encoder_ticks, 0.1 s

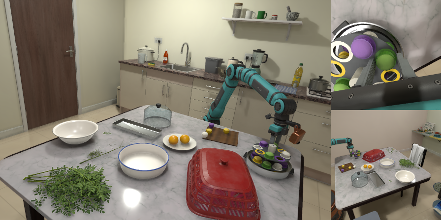R joints -46 22 80 0 78 -23, 631 587 113, 0 0 -100, -93 36 0, 48. Base. Camera 1876 662 654, -79 -51 -34, -57 82 9
1527,2303,2955,2049,2930,1787,48,0,0,2048

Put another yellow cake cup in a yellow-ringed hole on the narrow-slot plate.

1527,2300,2947,2049,2941,1787,54,0,0,2048
